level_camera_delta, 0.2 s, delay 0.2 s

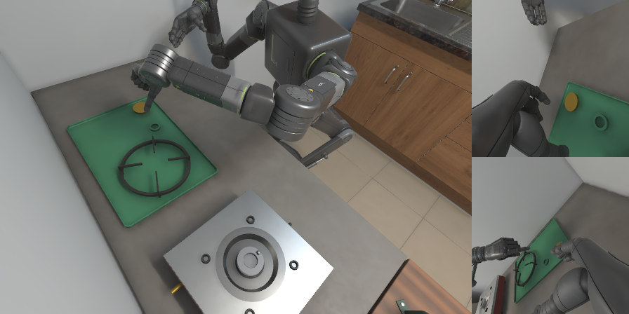R -129 434 880, 26 16 -95, -93 29 -21, 96, tips 15 -12 123, 21 106 124, 4 106 125, -13 107 122, -28 104 102. L -221 492 592, -41 91 0, 19 8 -98, 50, tips 15 -2 124, 15 -91 126, 6 -43 74, -10 -40 66, -21 -39 59. Camera 1456, 8 79 61, 100 -10 0

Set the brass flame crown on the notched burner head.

R500500500500500500500 L449538575495504500499t500499500i500501500m500500500r500500500l500500500
